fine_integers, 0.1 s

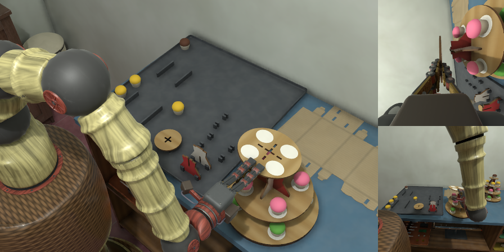R 396 -476 1015, 99 5 -14, -15 13 -98, 4. Base. Camera -144 -846 1899, 45 50 -74, 68 -73 -7
39626,-47578,101476,-12340,13445,-10015,436,0,0,0

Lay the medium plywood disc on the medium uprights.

38502,-49893,99888,-12016,14017,-10478,0,4,-2,0
